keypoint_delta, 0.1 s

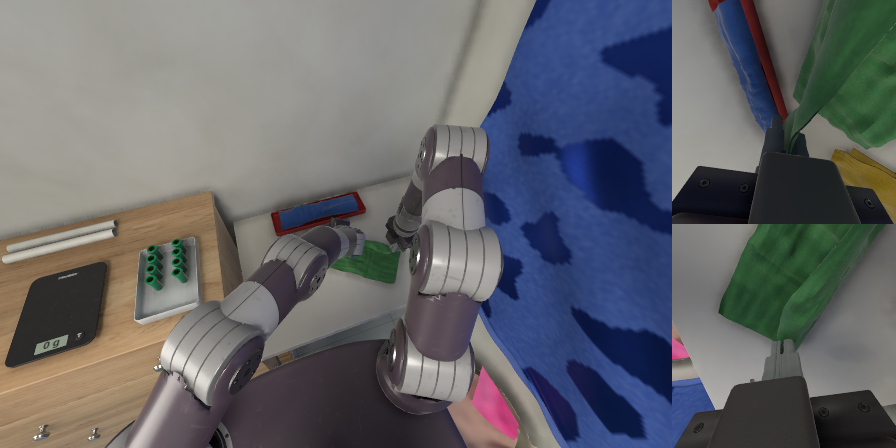R 186 742 487, -3 99 13, -45 -13 88, 2. L -24 744 549, -28 69 67, -21 63 -74, 6. Base. Head -20 52. Camera 829, 0 79 61, 100 0 0

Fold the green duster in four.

R493512486501500495505503487 L496512483497499500496506494 B500500500
